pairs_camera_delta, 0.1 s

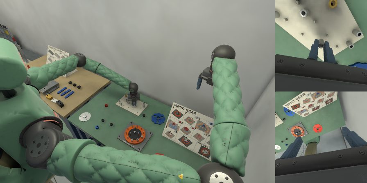R 361 5 802, 3 74 67, 69 47 -55, 110. L -32 121 1514, 3 74 67, 100 -3 -1, 15. Base. Camera 1159, -3 -74 -67

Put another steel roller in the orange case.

R: position x=+0 y=+0 z=-1 | L: position x=-5 y=+3 z=-44 rotation rx=+0.0 ry=-0.1 rz=+0.0 grip=-15 | base forward=+0 left=+0 turn_left=+0.0
